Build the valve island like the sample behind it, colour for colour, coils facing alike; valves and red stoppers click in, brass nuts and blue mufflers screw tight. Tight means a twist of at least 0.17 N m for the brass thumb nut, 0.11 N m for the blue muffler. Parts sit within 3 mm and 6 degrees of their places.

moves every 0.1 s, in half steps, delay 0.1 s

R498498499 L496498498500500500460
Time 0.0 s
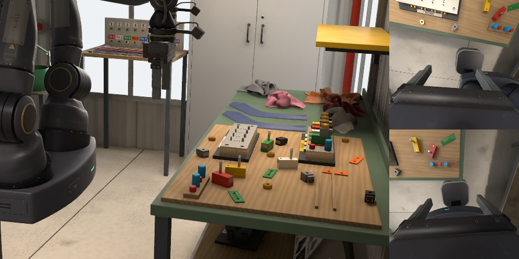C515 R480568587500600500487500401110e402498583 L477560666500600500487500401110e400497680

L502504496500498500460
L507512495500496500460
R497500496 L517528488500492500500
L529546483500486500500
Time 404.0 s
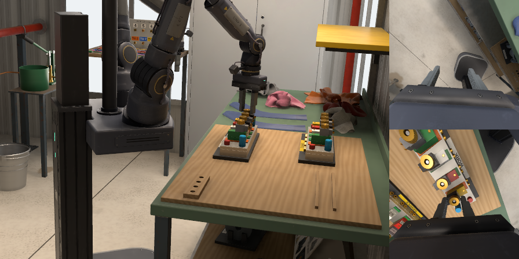C515 R547607711499600500419499558033e495497683 L477597848500600500554500416070e419497815

R498498499501394498500
R498498499500386500500
R498498499500386500500
R499498497500386500500
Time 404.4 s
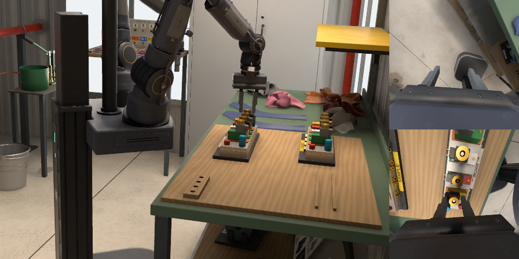C515 R547607711499600500401499487033e496498680 L477597848500600500554500416070e419497815

R499498497500386500500
R498500499500388500500
R498500499502386501500
R498500499502384501500
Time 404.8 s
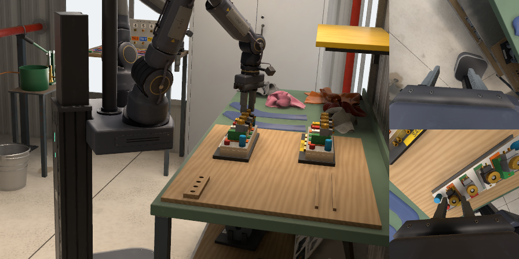C515 R547607711499600500442500419033e497498678 L477597848500600500554500416070e419497815

R498498499501386498500
R498498499501388498500
R498498499500402500500
R498500499500424500500
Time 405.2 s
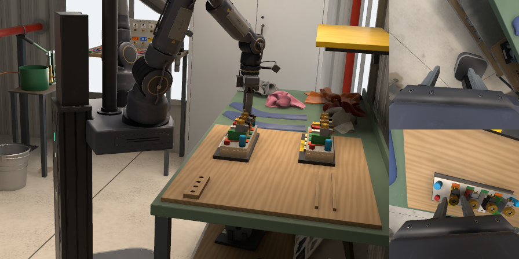C515 R547607711500600500519500402033e497499675 L477597848500600500554500416070e419497815

R498500499500454500483
R498500499500478500500
hold
hold
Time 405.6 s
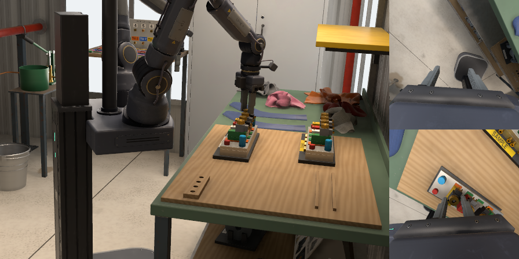C515 R547608711499600500546500411033e498499675 L477597848500600500554500416070e419497815

hold
hold
R498498499500512500500
R498498499500530500500
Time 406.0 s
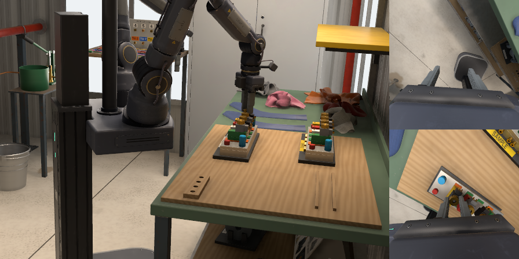C515 R547608711499600500546500411023e498500675 L477597848500600500554500416070e419497815

R498498499500558500500
R498498499500586500500
R498498499500604500500
R498498499500610500500
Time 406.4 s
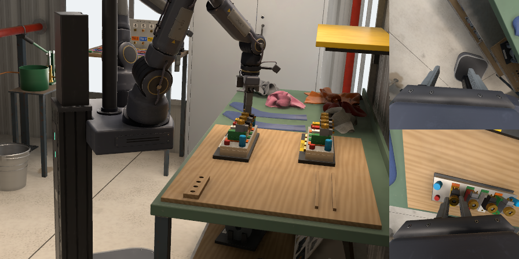C515 R547608711499600500509500400023e498499676 L477597848500600500554500416070e419497815

R498498499500612500500
R499498497498612499500
R499500497498612499504
R498500499500616500500
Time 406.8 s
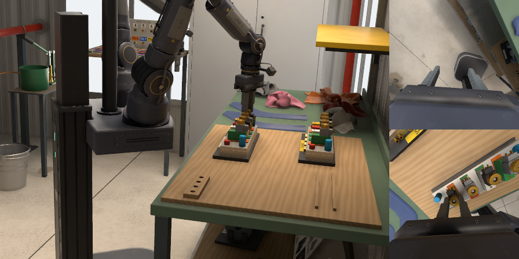C515 R547608711499600500436500423023e497498678 L477597848500600500554500416070e419497815

R498500499500604500500
R498498499500580500490
R498498499500546500500
R498498499500520500500
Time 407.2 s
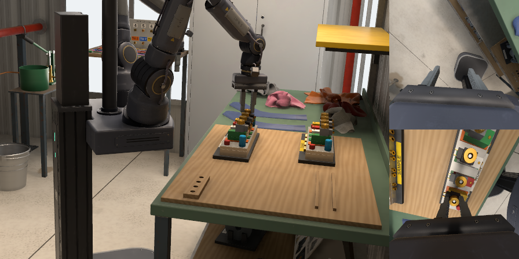C515 R547608711499600500401499488023e496498680 L477597848500600500554500416070e419497815

R498498499500506500504
hold
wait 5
R499498497500522500500
R499498497500546500500e501500498
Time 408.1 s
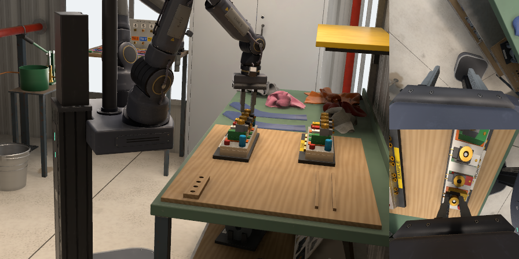C515 R547608711499600500400499492022e496498681 L477597848500600500554500416070e419497815

R498498499500578500500
R498498499500598500500
R498500499500588500490
R500500500500564500500
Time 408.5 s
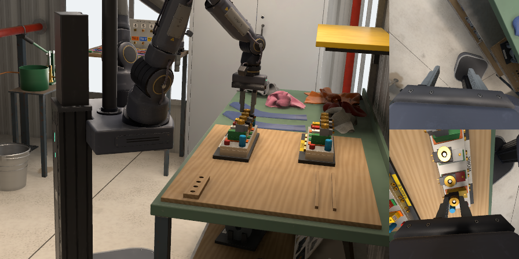C515 R547607711499600500408499539025e496497682 L477597848500600500554500416070e419497815

R498500499500542500500
R498500499500526500504
R499500497500514500500
hold
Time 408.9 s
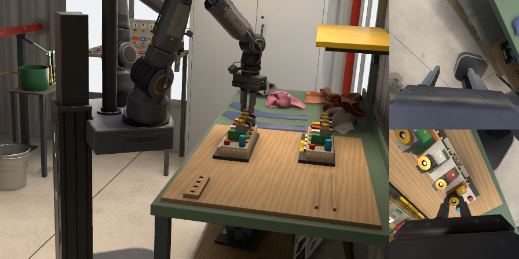C515 R547608711499600500426499567023e495497683 L477597848500600500554500416070e419497815

hold
hold
hold
hold
R498500499500504500510
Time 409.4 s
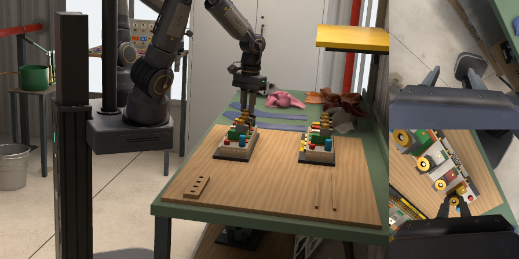C515 R547608711499600500427499569023e495497683 L477597848500600500554500416070e419497815

hold
R498498499
hold
hold
hold
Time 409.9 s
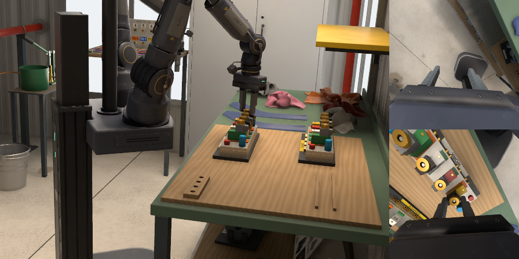C515 R547608711499600500429499570033e495497683 L477597848500600500554500416070e419497815

R498488499
R498476499500498500500
R499458506501490498500
R501448516501478498537
R503452530500460500500
